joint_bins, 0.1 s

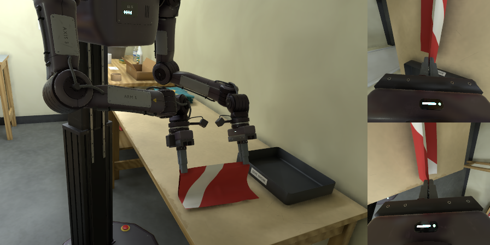R joints 24 16 -79 91 -18 -91 39, 363 -12 898, 39 -28 -88, 72 -50 48, 2. L joints -3 6 5 88 -42 -54 -87, 498 181 898, 39 -27 -88, -72 50 -48, 2. Torso joints 933. Base. Camera 741 -666 1346, -48 80 -36, 84 54 9

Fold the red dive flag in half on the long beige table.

129 125 122 123 131 130 131 2 125 130 128 127 129 133 126 3 128 128 128 128
